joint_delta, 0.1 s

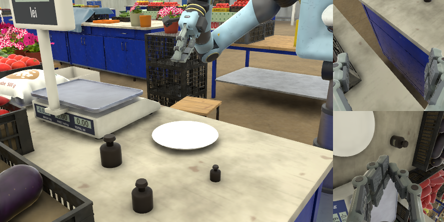R joints 22 45 127 47 -93 -72, 507 -342 1088, 67 11 -74, 73 13 67, 0. L joints 21 29 111 54 -68 150, 591 257 1059, 74 -48 -47, -61 -76 -20, 104. Torso joints 466. Camera 1208 232 1262, -70 -62 -35, -66 75 -3

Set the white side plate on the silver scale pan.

R437537514459566548524 L500500501500500501500
